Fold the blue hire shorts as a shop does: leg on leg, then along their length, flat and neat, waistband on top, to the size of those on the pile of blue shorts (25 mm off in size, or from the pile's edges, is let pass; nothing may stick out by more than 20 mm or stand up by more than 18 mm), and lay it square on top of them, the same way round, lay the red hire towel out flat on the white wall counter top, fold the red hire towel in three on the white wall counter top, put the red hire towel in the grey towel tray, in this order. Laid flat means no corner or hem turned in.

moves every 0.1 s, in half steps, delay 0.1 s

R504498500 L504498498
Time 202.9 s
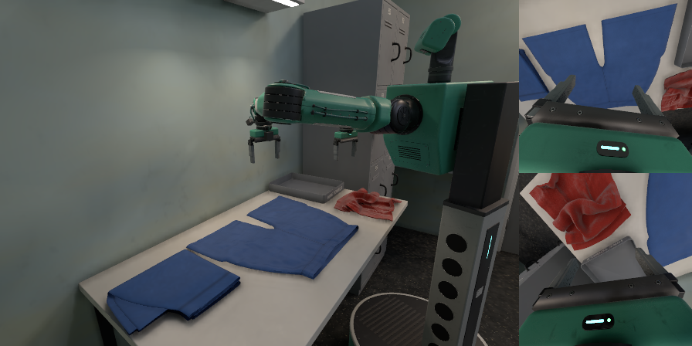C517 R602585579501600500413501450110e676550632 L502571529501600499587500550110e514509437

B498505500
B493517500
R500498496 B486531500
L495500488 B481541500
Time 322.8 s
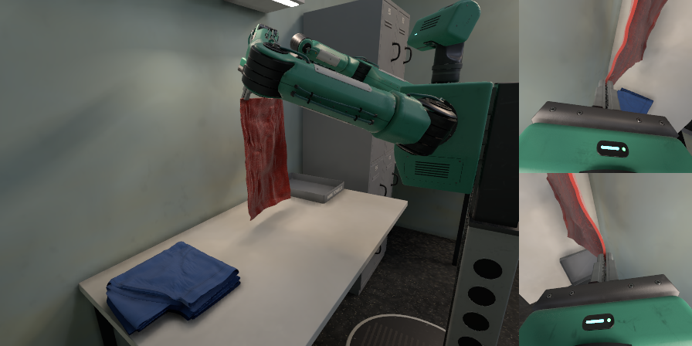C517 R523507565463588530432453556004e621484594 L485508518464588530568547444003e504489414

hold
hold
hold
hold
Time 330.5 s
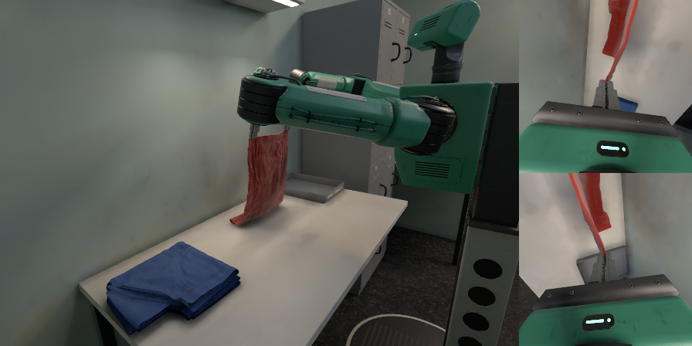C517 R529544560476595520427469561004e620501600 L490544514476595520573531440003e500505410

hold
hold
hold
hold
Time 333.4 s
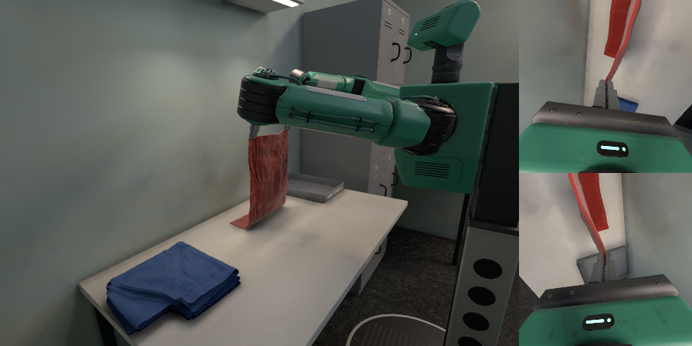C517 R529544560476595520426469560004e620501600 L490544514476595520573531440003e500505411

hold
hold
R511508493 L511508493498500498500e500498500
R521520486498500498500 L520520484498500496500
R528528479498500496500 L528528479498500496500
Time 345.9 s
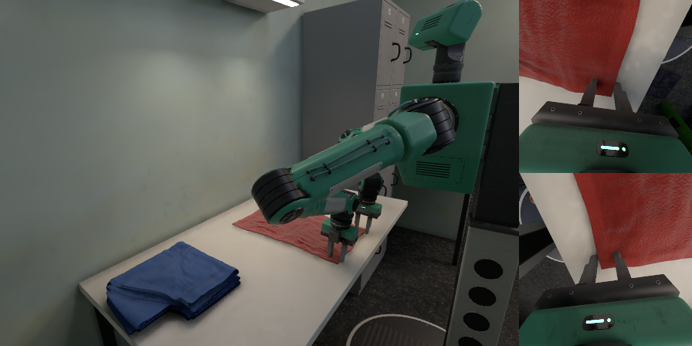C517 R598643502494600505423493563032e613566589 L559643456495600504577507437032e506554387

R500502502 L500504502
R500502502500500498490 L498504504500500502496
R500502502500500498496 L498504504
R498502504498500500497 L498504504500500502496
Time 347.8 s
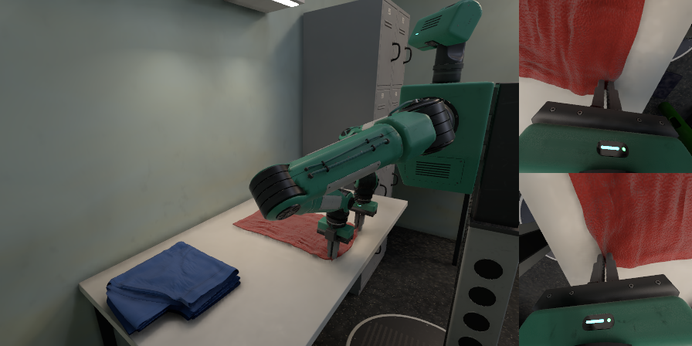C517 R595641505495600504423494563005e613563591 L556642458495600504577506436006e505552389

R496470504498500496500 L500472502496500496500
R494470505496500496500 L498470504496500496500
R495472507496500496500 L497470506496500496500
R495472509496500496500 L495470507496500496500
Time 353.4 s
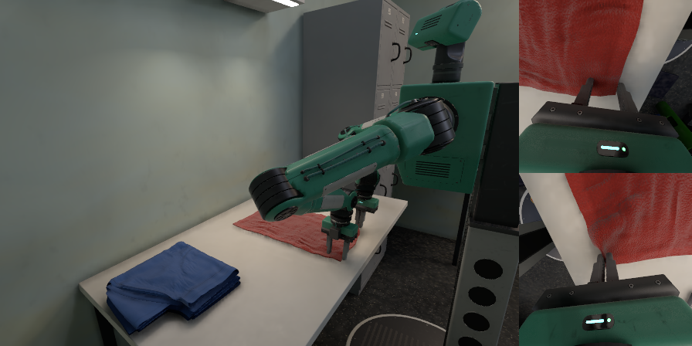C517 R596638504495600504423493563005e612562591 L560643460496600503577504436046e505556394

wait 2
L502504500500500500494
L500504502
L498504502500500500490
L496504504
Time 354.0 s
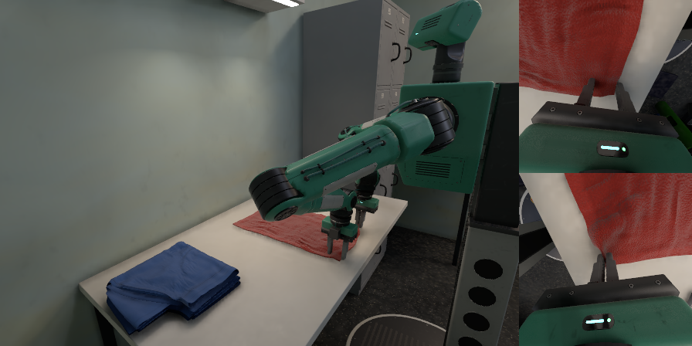C517 R596638504495600504423493563005e612562591 L560643461497600502577504436035e505556394

L496504504502500502497
L496504504
L496504504500500502494
L496504504
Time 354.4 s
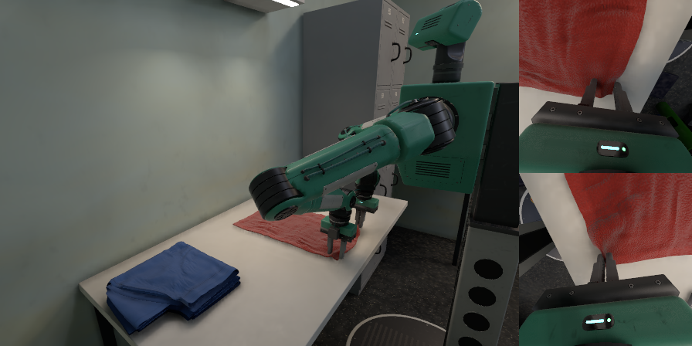C517 R596638504495600504423493563005e613562591 L560643461497600503577504436027e505555394

L496504504500500500496
L496504504
L496504504500500502495
L496504504
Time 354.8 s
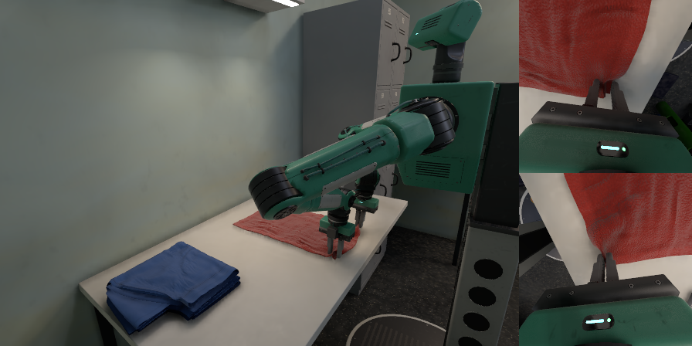C517 R596638504495600504423493563005e613562591 L559643462497600503577504436018e505555395

L496504502500500500496
L494504503
L494504505500500500493
L493504507500498502493
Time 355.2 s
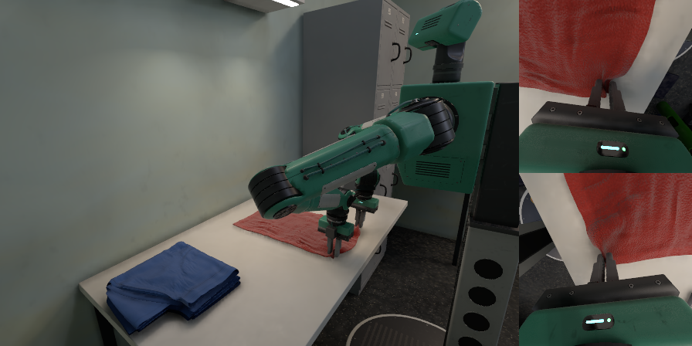C517 R596638504495600504423493563005e613562591 L558643463497600503577504436008e504555395

L493504507
hold
hold
hold
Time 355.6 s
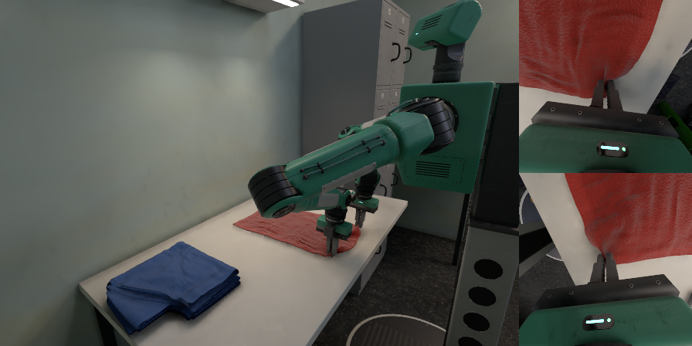C517 R596638504495600504423493563005e612562591 L557643464497600503577504436008e504555395

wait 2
R500496502 L498498500
L498494500500500500500
R500494502498500500500 L498488500
R498490502498500498500 L500482500
R496488504498500498500 L500480500498500498500
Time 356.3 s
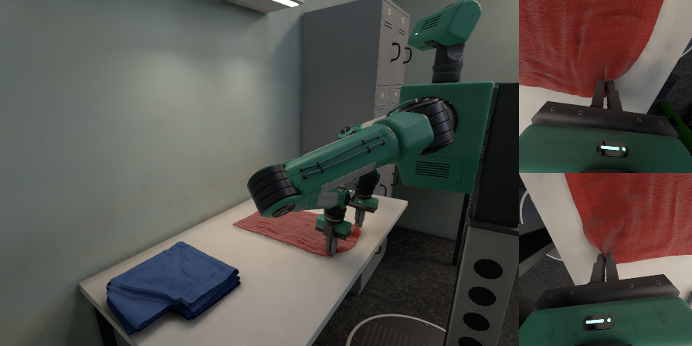C517 R595637504495600504423494563005e613561591 L556642464497600503577504436007e504554395

R496488504498500498500 L498478502
R496488504498500496500e499482508 L496476502498500498500
R497488506498500496500 L496476502498500498500
R495486507498500496500 L496476500498500498500
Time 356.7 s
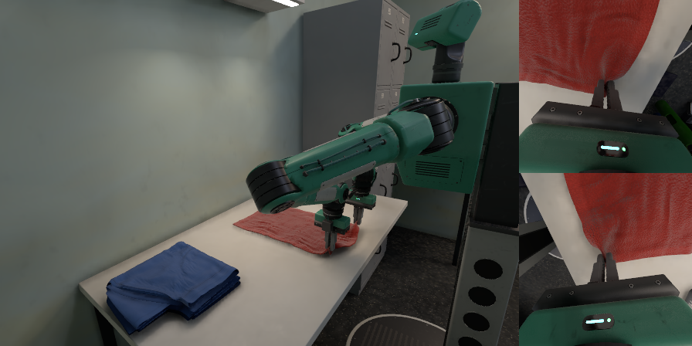C517 R594635505498600502423497563005e613559593 L555637464498600501577502436007e503551394

R495486507496500496500 L496476502498500498500
R493484509 L494476505498500496500
R491480511496500496500 L493474507498500496500
R487474511495500494500 L489472507496500496500
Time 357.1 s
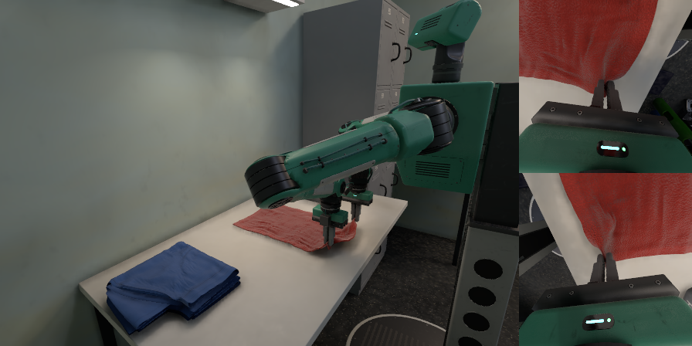C517 R592632507500600500423500564005e614556595 L554632465500600500577500436007e503548393

R485472514 L487472509495500494500e493472507
R484470518496500496500 L483470512495500494500
R482470518495500494500 L481470514495500494500
R482472518495500492500 L481472514493500495500
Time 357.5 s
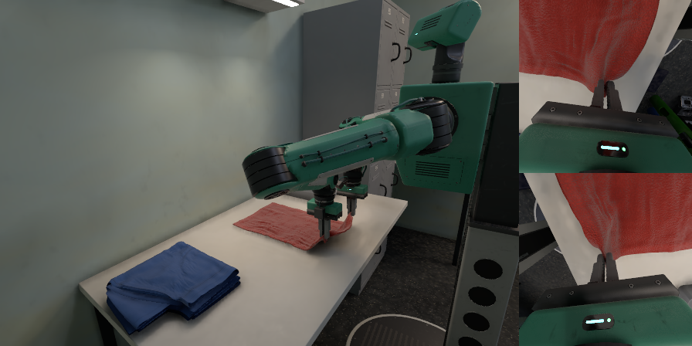C517 R589626510503600497423505563005e615551597 L550627467504600497577495437007e502542394

R480474520495500492500 L479476514493500495500
R478478520493500493500 L480480516493500495500
R478484520493500495500 L480486516493500493500
R478490520493500495500 L480490516495500492500
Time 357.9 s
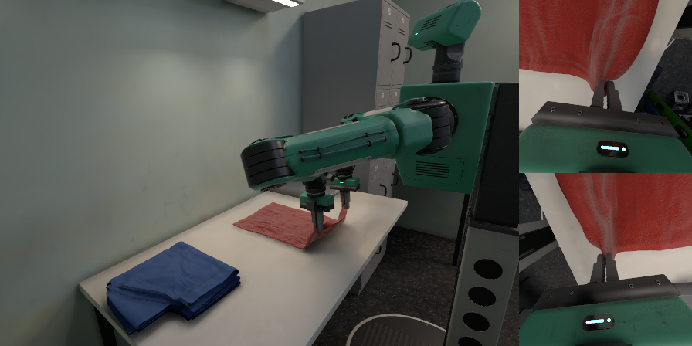C517 R584621514509599493423512563004e617546600 L545622470508599493577489437007e501538395

R478494522493500493500 L478492518495500492500
R476494523493500493500 L478494518493500493500
R476494523493500493500 L476494521493500493500
R474496525493500491500 L476494521493500493500
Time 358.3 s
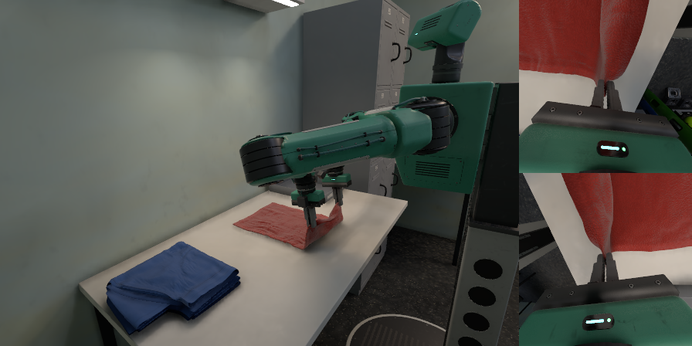C517 R578619518514598488424519562004e619545602 L540620474515598488576481438007e500537398

R472496525493500491500 L474496521491500493500
R472496525493500491500e498494500 L474496523491500491500
R474498525493500491500 L474496523493500491500
R474498525491500491500 L474496521493500493500
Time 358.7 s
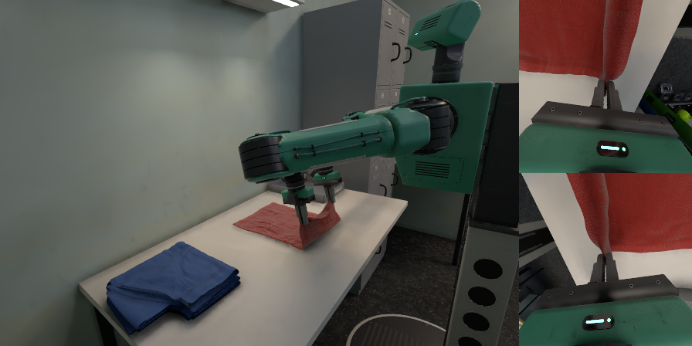C517 R572619523521596483426527561004e619544602 L534619478521596482574473439007e499537403

R476498523491500493500 L476498521493500493500
R474500525493500493500 L478500522493500493500
R474504525493500491500 L478504520493500493500e498502534
R476510523493500491500 L476510521493500493500e498502538
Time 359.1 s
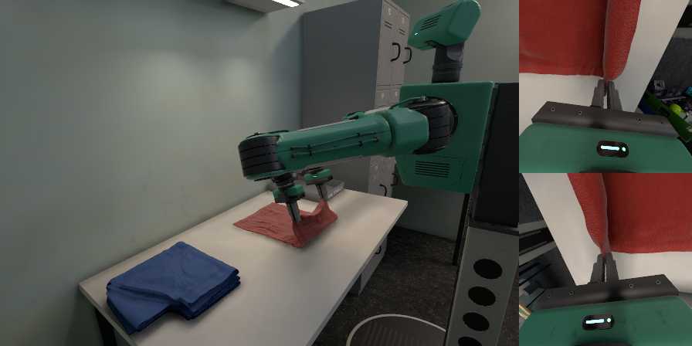C517 R566619529527594477428535559004e619545601 L528619483527594478572465441007e498538408

R476514523493500493500 L474512521493500491500e500510538
R474518525493500493500 L476516521493500491500
R474520523493500493500 L478520520493500493500
R478520520493500493500 L478522520493500495500
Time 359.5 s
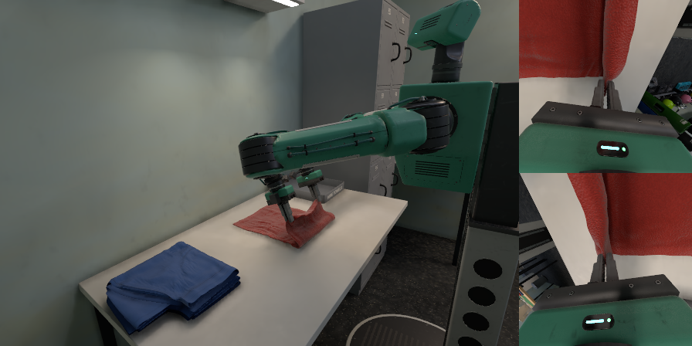C517 R560622534533590473430543557004e617548599 L522622487534590473570457443007e498539416

R480522520493500493500 L480520520493500493500
R480522520495500492500 L482520516493500493500
R482520518495500492500 L483520514495500494500
R484520516495500494500 L485520514496500496500
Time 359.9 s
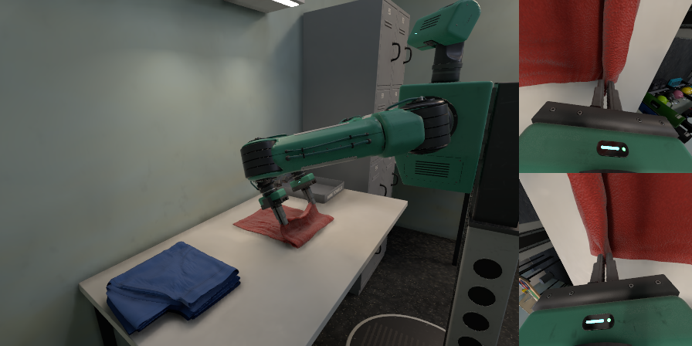C517 R554627538538587469433550555004e614552596 L518627492539587468567450445007e499543423

R486522516495500494500 L487520511496500496500
R486522516495500494500 L489522511495500494500
R485522514495500494500 L487522511495500494500
R487522511496500496500 L489522511496500496500
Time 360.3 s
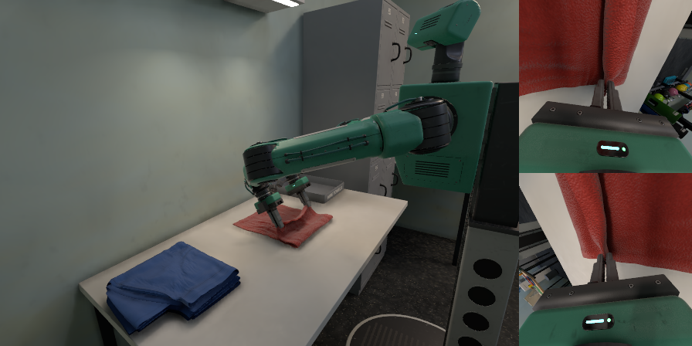C517 R550631542542584465435555553004e610555592 L514632494542584465565445447007e500547429

R489522511496500496500 L491520509498500496500
R493516509 L495516507498500496500
R495512507498500498500 L496512504
L500506502
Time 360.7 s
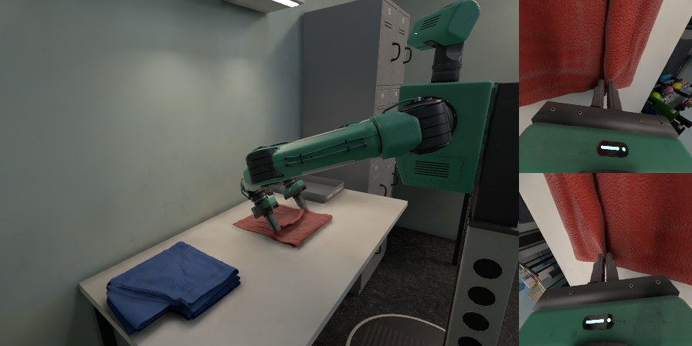C517 R547636544545582463437558552004e608558588 L512637496545581463563442448007e502551434

hold
hold
hold
R500496502502500500510 L500496502500500502507
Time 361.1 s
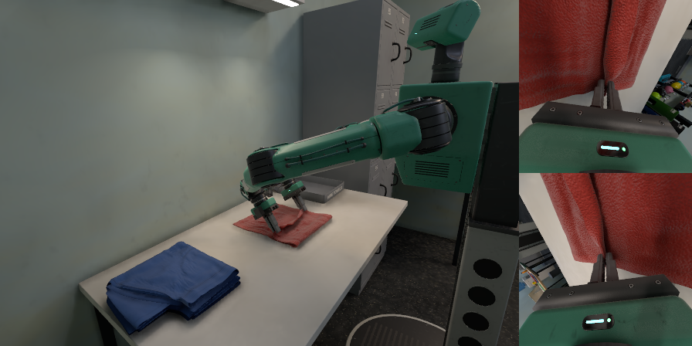C517 R547637545545581463437558551004e607559587 L511638497545581463563442448007e502551435

R498494504502500502516 L498494502502500504513
R496492504505500506500 L496492504505500506500e496486504
R498490504507500507510 L496490502507500507510e494486503
R498490502507500509500 L498490504507500509500e497492492
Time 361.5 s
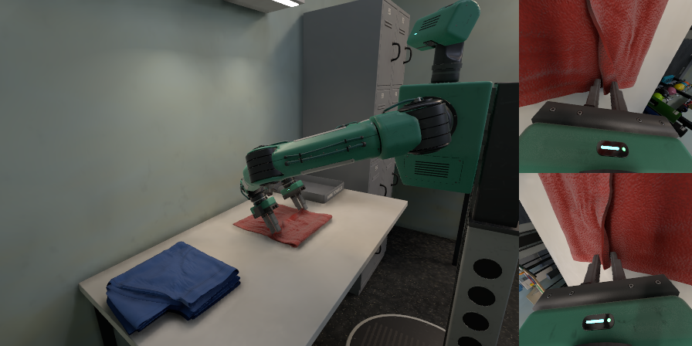C517 R546636545543583465436555553029e607558588 L510637497543583465564445447029e501550434

R498492502507500511509 L500492502507500509509e497492490
R500494500511500513500 L502494500509500511500e496490482
R502494498514500515509 L502494500514500515509
R502494496514500517500 L502494500516500518500
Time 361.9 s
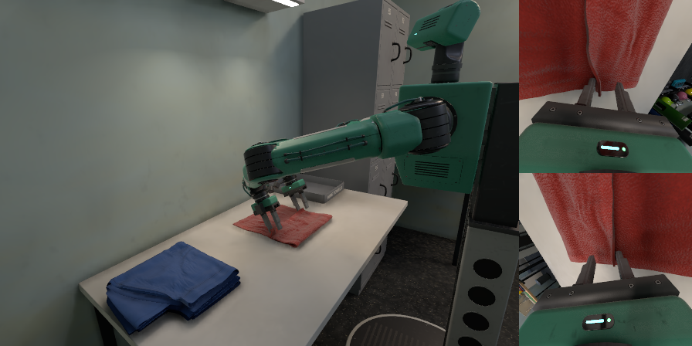C517 R545635546535589471431546556048e609555591 L510636498536589470568454444047e500547431

R502494498516500520509 L502494498518500520509
R502494496518500522500 L502494500518500522500
R502494496521500524509 L502494500519500524509
R500496496521500524500 L502496500518500522500
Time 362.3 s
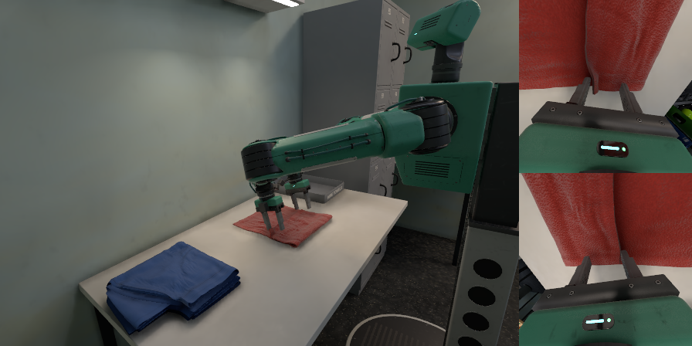C517 R545634545521596483426527561066e612551595 L510635498521596483574473439065e499544423

R502498496518500522509 L502496500518500520509e497488474
R502496496514500519500 L502498498516500518500
R502496498511502513500 L502496500514500515500
R502498498507502507500 L504498500507500507500
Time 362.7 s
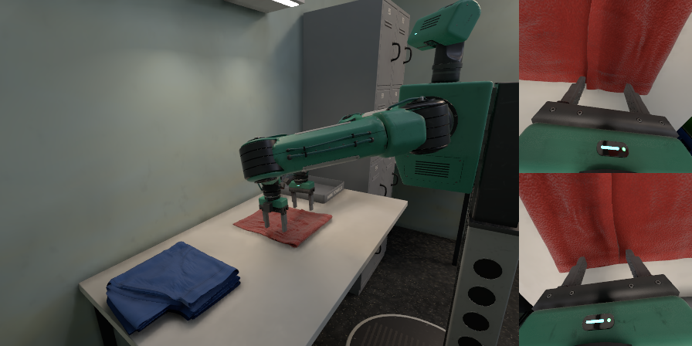C517 R545634544506600495423508563075e614547597 L510635498506600495577492437075e498541416

hold
hold
hold
R502492502500498500497 L500490498500494502500
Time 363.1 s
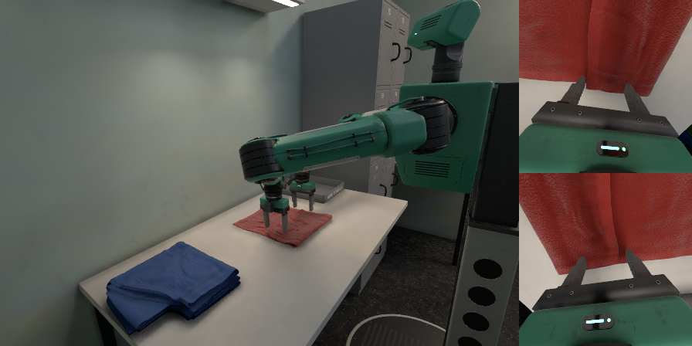C517 R545634544504600497423505564075e614547598 L510635498504600497577495437075e498541415

R500486504502498502495 L496482498502488502496
R499482506 L494478499502482502500
R497478508502500502497 L492476497502478504500
R495476511e500484504 L488472499502474504500
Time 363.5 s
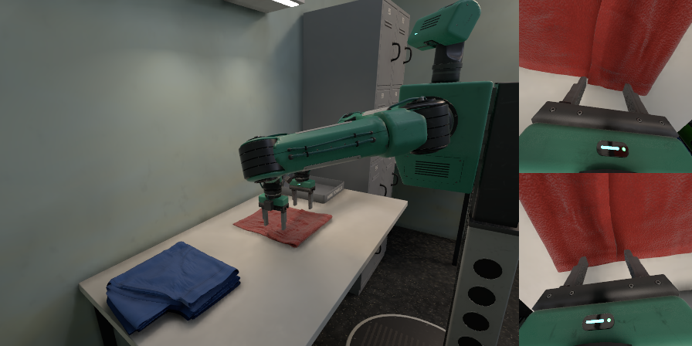C517 R544631545503600498423504563067e614546598 L509631497503600498583496445071e498540413

R495476511502502504500e500484504 L486472499502472504496
R495478511e500484504 L486472499500470504500
R495478513502500502495 L488474499500470502500
R493478513 L486478501502468502500e500492498
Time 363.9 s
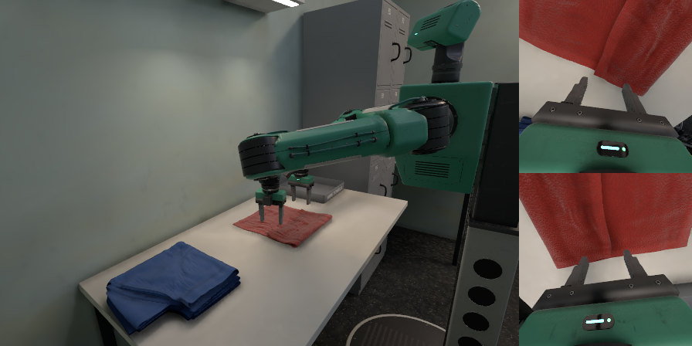C517 R543626547501600499423501564062e615542599 L505626497500600499593499464067e498538411

R493482513500500502500 L484482502502468502496e498488502
R491486513 L484484502500470500500e499492506
R493492513502500502496 L484486502500470500500
R489494513 L482488504500468500500
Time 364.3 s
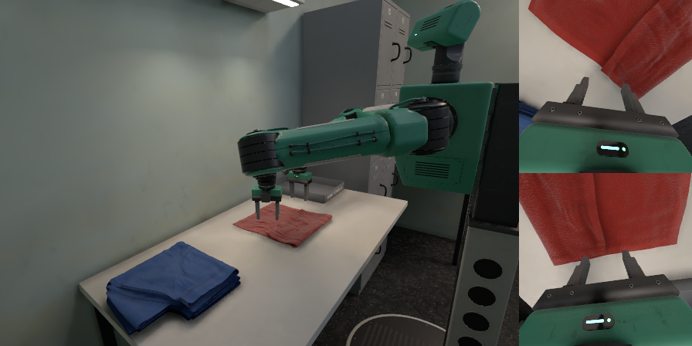C517 R541623550500600500423500564058e615540600 L501622498500600500599500486063e498536410

R489500513500500500500 L480490504500466500496
R488498515 L479490506500466500500
R486498518 L479490506500464500500
R484498518 L479490508500464500500
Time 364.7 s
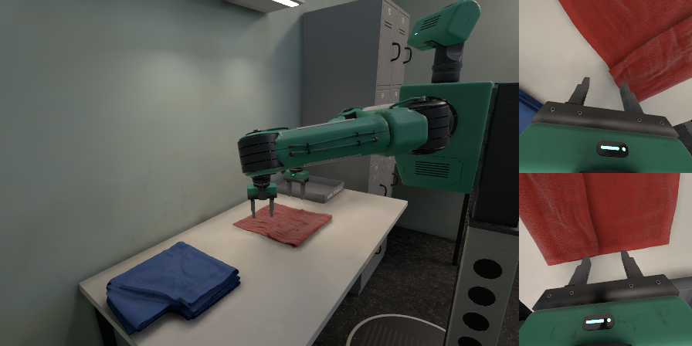C517 R538623553500600500423500564058e614539599 L497621499500600500599500512059e498536410

R484498520500500500496 L477490508500462500496
R482498520 L477490508500462500500
R480500520 L477490510500464500497e499498514
R478500522500500500500 L477492512500464502500e498494520
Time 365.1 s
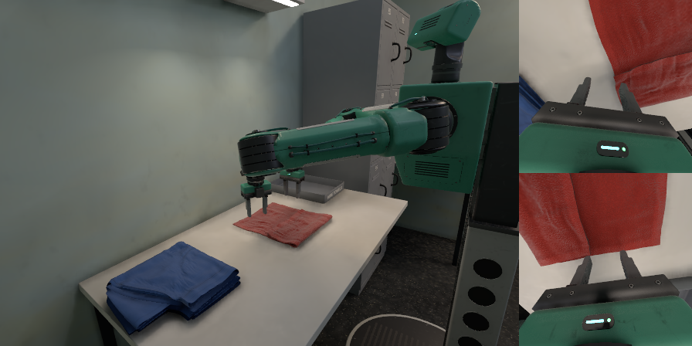C517 R533623558500600500423500564054e613540598 L491619500500600500592500539052e498536411

R478498522498500498500 L479494512500462502500
R478498524 L481496512500462500500
R478498524500500500496 L483494514502464500500
R478500522 L485496514502464500500
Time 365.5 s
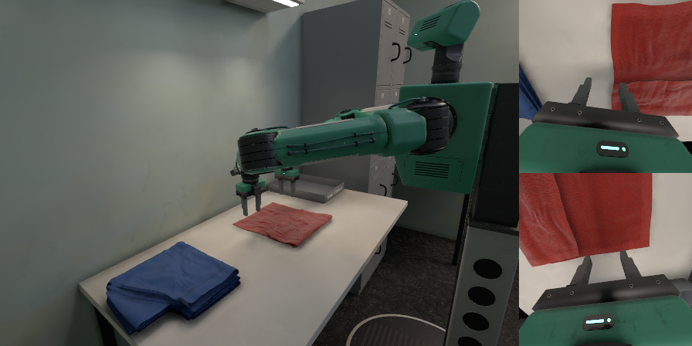C517 R527623563501600499423502564050e610541596 L486618503500600500576500565052e498536415

R478500520500500500500 L486498516500464500497
R480500522 L486500516500462500500
R480500522 L486500518500462500496
R480498520500500500500 L486500518500462500500
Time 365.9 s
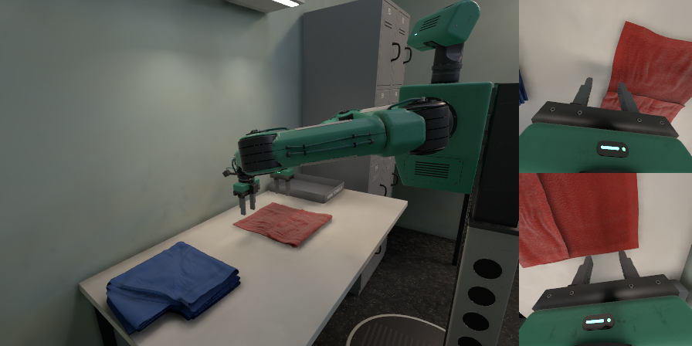C517 R523624567502600499423502564050e608541594 L482618506500600500557500582048e498537417

R482498518498500498496 L486500518500462502500e501502530
R484500518 L488502517500462502500e501498530
R484500516 L488502519500462500500e503504528
R488500515 L488502517500462500500
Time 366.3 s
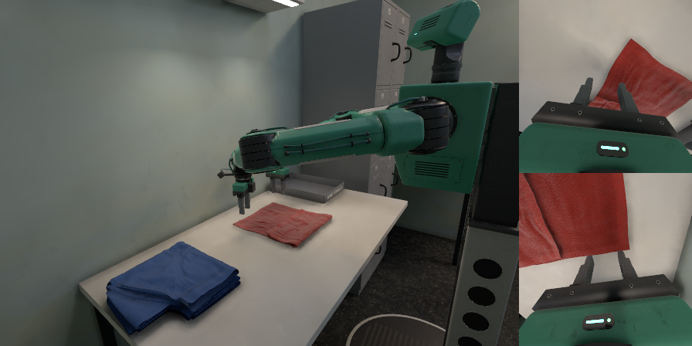C517 R518624571503600498423504564046e605542591 L479619510500600500532500595048e498537422

R489500513 L488502519500464500497
R491500511 L490502519502464502500
R491500509500500500497 L492504517502464502500
R493500507 L491504515500466500500
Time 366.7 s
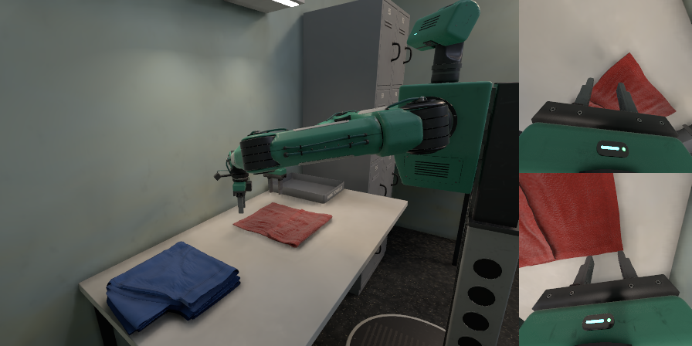C517 R514624574503600498423504564046e602543589 L475620515500600500501500600045e499540427

R495502507 L492504517500468500500
R497504506 L492502517500468500500
R496506504 L493504515500470500500e505504528
R496508502 L495504513500470500500
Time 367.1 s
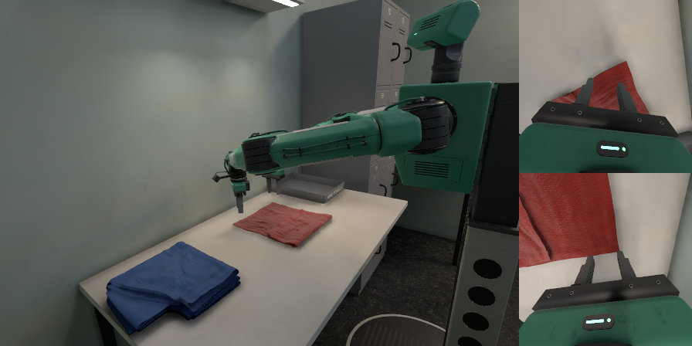C517 R513625575503600498423504564043e601544587 L473622518500600500480500598045e499541431

R498508504 L497504514500470500500
R498508504 L498508516500470500500
R498510504 L498510516500470500500
R498510502 L498510516500470500500
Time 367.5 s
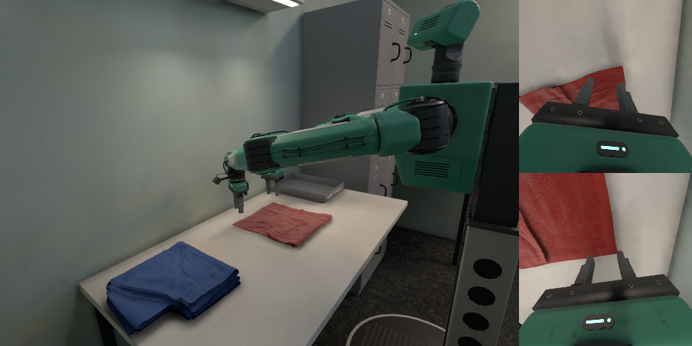C517 R512628576503600498423504564043e600545586 L472624521500600500458501591045e500542435

R500508502 L500512516498472500500
R500504500 L499512514498472500500
R500502500 L501512514500472500500
R502500500 L501510514500474500500
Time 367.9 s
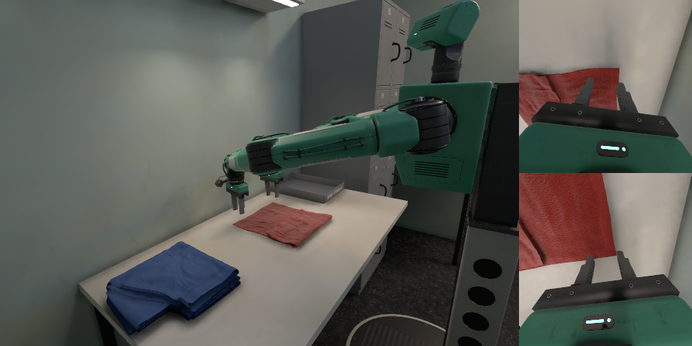C517 R511630577503600498423504564043e599547585 L471627525501600499440502580045e501544440

L501510514498478498500e512506535
L501510512498480498500
L501508510500482500500
L503508508500486500500
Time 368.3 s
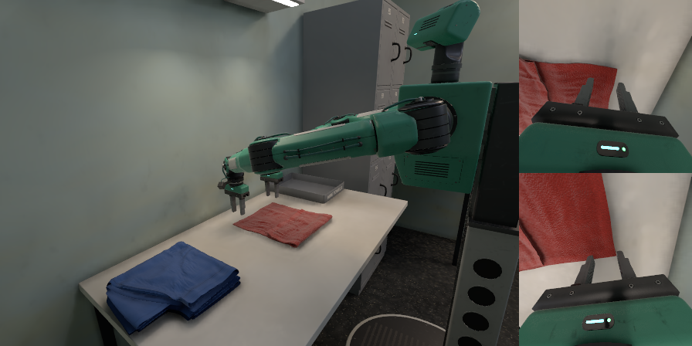C517 R511630577503600498423503564043e599547584 L471629527502600498427503569045e503546445

L502506504500490500500
L504502502
hold
hold
hold
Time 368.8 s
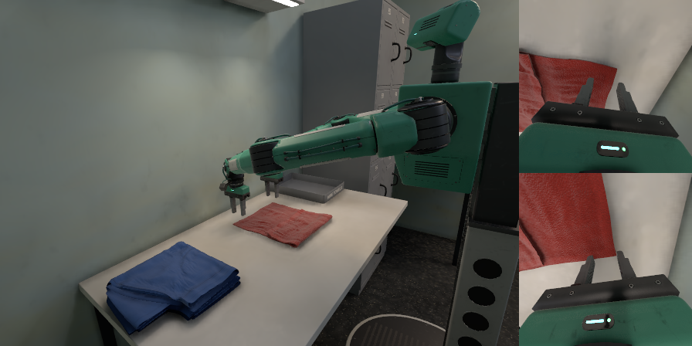C517 R511630577503600498423503564043e599547584 L471631528503600498423503564045e504547447

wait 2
L502496498
hold
L504496500
hold
R502500500 L502498500
R502506500 L502504500
R502512500 L502512500
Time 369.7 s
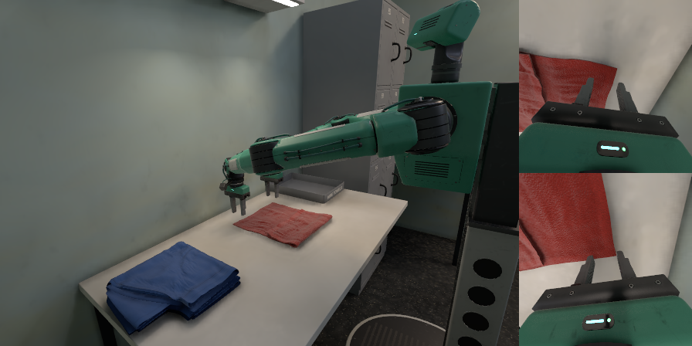C517 R511630577503600498423503564043e599547584 L471630528503600498423503564045e504547447

R504518502 L502518500
R504522502 L502520502498498500500
R502522502 L504522502
R502520500 L504522502500500500500
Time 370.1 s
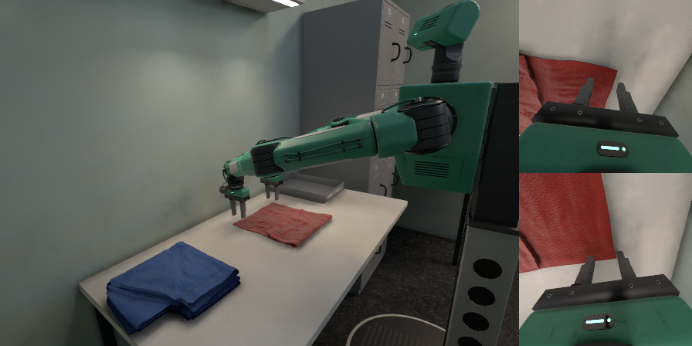C517 R511634577503600498423504564043e599549583 L471634529503600497423504564045e505549448

R502518500500500500500 L502520500
R502518498 L502516500
R502514500 L502512500
R504512500 L502512500
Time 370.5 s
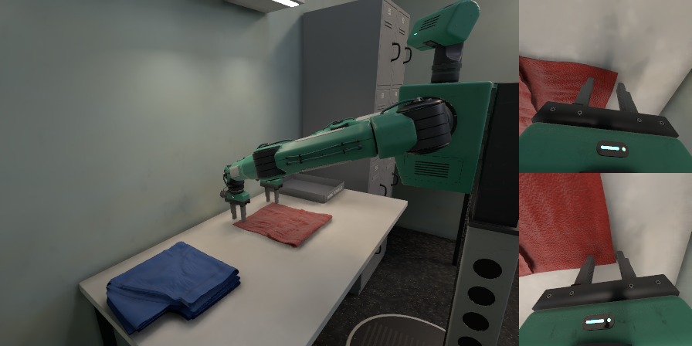C517 R511639577503600497423504564043e598552581 L471639529503600497423504564045e506552450

R504508500 L502510500
R504508500 L504510498
R502508500 L504506498500500500500
R502508500 L502506500
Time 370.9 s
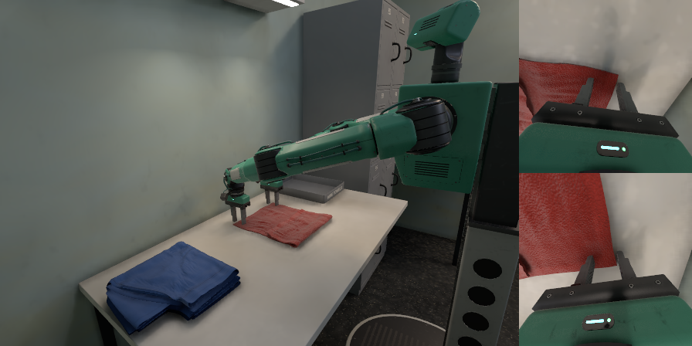C517 R511641577503600497423504564043e598554580 L471642529503600497423504564045e507554451

R502504498 L502504500
R504504498 L502502500
R504504500500500500500 L502500500500500500497
hold
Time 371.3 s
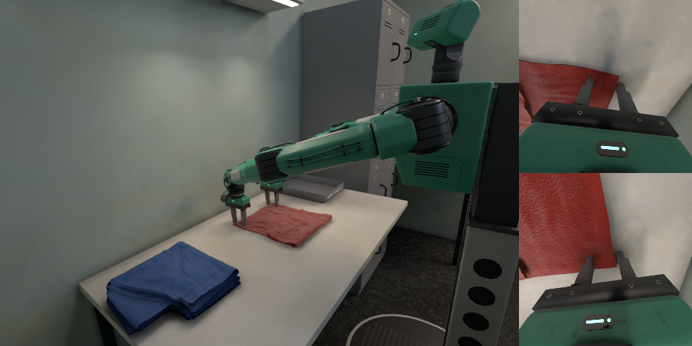C517 R511642577503600497423504564043e597554579 L471643529503600497423504564045e507555452

hold
hold
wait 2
R504502498500500500496 L502500498500500500497
L504500498
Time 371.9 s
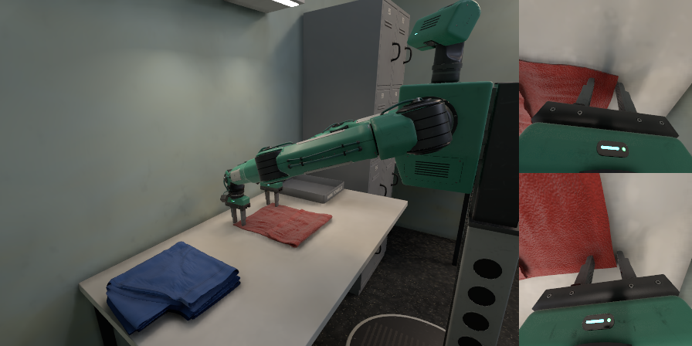C517 R511642577503600497423504564043e597555578 L471643529503600497423504564042e508555452

R506502497500500500495 L506500495500500500494
R508502495 L506500495
R508504495500500502494 L506500495500500500496
R508502495 L508498495
